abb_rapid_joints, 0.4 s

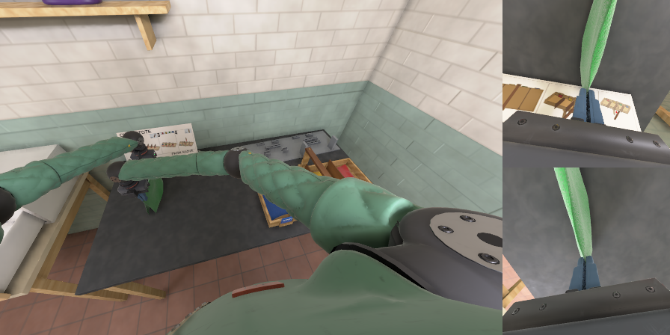R joints 63 -8 -87 63 62 -83 80, 743 330 124, 0 0 -100, -15 -99 0, 3. L joints 73 34 -95 64 -98 70 24, 950 300 124, 0 0 -100, 15 99 0, 3. Torso joints 927. Base. Head -20 48. Camera 144 -20 864, 62 -23 -75, -34 -94 1
T_ROB_R: MoveAbsJ [62.7,-7.6,-87.2,63.3,62.4,-83.0,80.1], vmax, fine, tool0;
T_ROB_R: g_MoveTo 2.6;
T_ROB_L: MoveAbsJ [72.8,33.6,-95.2,63.9,-97.7,70.1,23.9], vmax, fine, tool0;
T_ROB_L: g_MoveTo 2.8;
Set_torso [927.2];
Set_base [0.0,0.0,0.0];
Set_head [-20.1,48.0];

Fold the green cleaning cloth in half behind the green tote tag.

T_ROB_R: MoveAbsJ [64.7,0.1,-86.2,78.0,63.7,-87.6,80.5], vmax, fine, tool0;
T_ROB_R: g_MoveTo 4.3;
T_ROB_L: MoveAbsJ [75.6,36.1,-94.7,72.8,-97.8,73.8,35.4], vmax, fine, tool0;
T_ROB_L: g_MoveTo 5.6;
Set_base [0.0,0.1,0.0];
